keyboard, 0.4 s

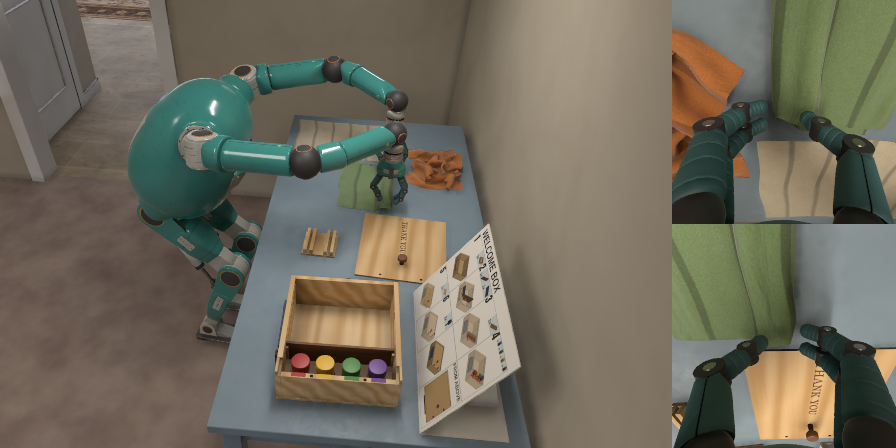R 208 1040 1416, 1 100 -1, 99 -1 -11, 35, tips 0 -27 146, 12 25 147, -12 25 147. L 232 1043 1635, 0 100 0, -99 0 10, 35, tips 0 27 146, 12 -26 147, -12 -25 147. Base. Camera 1090, 2 63 77, 100 -4 0

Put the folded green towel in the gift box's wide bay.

R> a26 r6 w2 q8 z2 middle 0 2 0 L> a2 r13 s8 q8 z5 thumb 0 3 0 index 0 -3 0 middle 0 -3 0
